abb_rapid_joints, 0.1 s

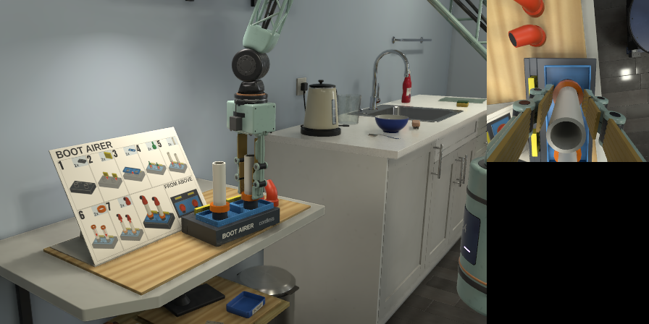R joints 8 40 118 -1 22 -54, 694 -98 121, 1 -1 -100, -73 68 -1, 51. Torso joints 179. Base. Camera 486 1211 518, 17 -96 -24, -99 -17 0
MoveAbsJ [8.3,39.8,118.1,-0.9,21.7,-54.2], vmax, fine, tool0;
g_MoveTo 50.9;
Set_torso [178.8];
Set_base [0.0,0.0,0.0];

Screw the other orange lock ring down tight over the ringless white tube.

MoveAbsJ [8.5,40.0,117.9,0.1,21.8,-35.4], vmax, fine, tool0;
g_MoveTo 42.4;
